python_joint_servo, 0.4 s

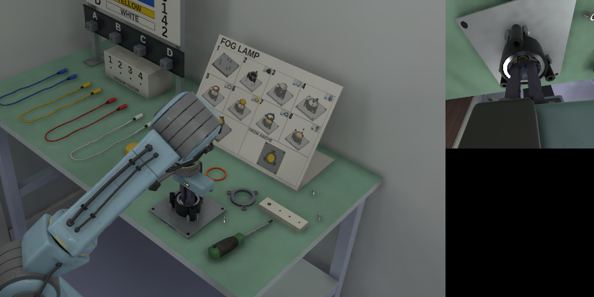R joints 30 46 53 113 -67 57 37, 525 45 847, 1 -3 -100, 0 -100 3, 10. Torso joints 461. Base. Camera -241 -696 1807, 62 51 -60, 66 -75 5
arm.servo_j([0.532, 0.798, 0.917, 1.974, -1.171, 0.989, 0.648])
arm.gripper.move(0.010)
torso.move(0.461)
base.move(0.000, 0.000, 0.000)

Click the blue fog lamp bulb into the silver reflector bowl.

arm.servo_j([0.537, 0.790, 0.922, 1.972, -1.160, 0.996, 0.636])
arm.gripper.move(0.006)
